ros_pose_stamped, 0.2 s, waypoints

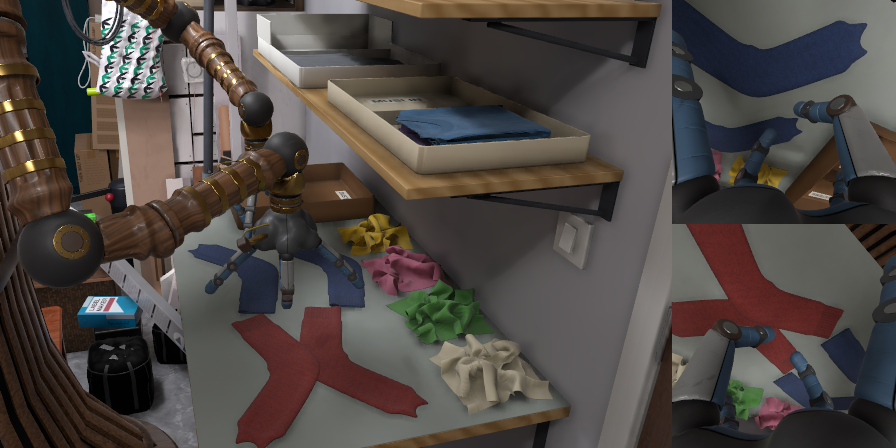R 531 -215 925, 0 0 -100, 10 100 0, 38, tips 0 -31 177, 144 0 159, 0 27 177, -144 0 159. L 522 192 909, 0 0 -100, -96 29 0, 42, tips 0 33 178, 144 0 160, 0 -29 178, -145 0 158. Camera 379 -1275 1552, 21 89 -41, 98 -22 3
right_pose: {position: {x: 0.5315, y: -0.2152, z: 0.9254}, orientation: {x: -0.048, y: -0.999, z: 0.002, w: 0.002}}
right_gripper: {position: 0.0383}
right_thumb: {thumb_x: 0.0000, thumb_y: -0.0311, thumb_z: 0.1774}
right_index: {index_x: 0.1444, index_y: 0.0000, index_z: 0.1588}
right_middle: {middle_x: 0.0000, middle_y: 0.0269, middle_z: 0.1770}
right_ring: {ring_x: -0.1444, ring_y: 0.0000, ring_z: 0.1588}
left_pose: {position: {x: 0.5221, y: 0.1920, z: 0.9095}, orientation: {x: -0.595, y: 0.804, z: 0.000, w: 0.001}}
left_gripper: {position: 0.0423}
left_thumb: {thumb_x: 0.0000, thumb_y: 0.0325, thumb_z: 0.1783}
left_index: {index_x: 0.1437, index_y: 0.0000, index_z: 0.1597}
left_middle: {middle_x: 0.0000, middle_y: -0.0293, middle_z: 0.1778}
left_ring: {ring_x: -0.1454, ring_y: 0.0000, ring_z: 0.1579}

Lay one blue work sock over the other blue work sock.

right_pose: {position: {x: 0.5309, y: -0.1964, z: 0.9198}, orientation: {x: -0.051, y: -0.999, z: 0.002, w: 0.002}}
right_gripper: {position: 0.0448}
right_thumb: {thumb_x: 0.0000, thumb_y: -0.0321, thumb_z: 0.1779}
right_index: {index_x: 0.1458, index_y: 0.0000, index_z: 0.1574}
right_middle: {middle_x: 0.0000, middle_y: 0.0323, middle_z: 0.1784}
right_ring: {ring_x: -0.1458, ring_y: 0.0000, ring_z: 0.1574}
left_pose: {position: {x: 0.5240, y: 0.2023, z: 0.9070}, orientation: {x: -0.547, y: 0.837, z: 0.000, w: 0.001}}
left_gripper: {position: 0.0443}
left_thumb: {thumb_x: 0.0000, thumb_y: 0.0322, thumb_z: 0.1782}
left_index: {index_x: 0.1469, index_y: 0.0000, index_z: 0.1573}
left_middle: {middle_x: 0.0000, middle_y: -0.0318, middle_z: 0.1787}
left_ring: {ring_x: -0.1457, ring_y: 0.0000, ring_z: 0.1584}
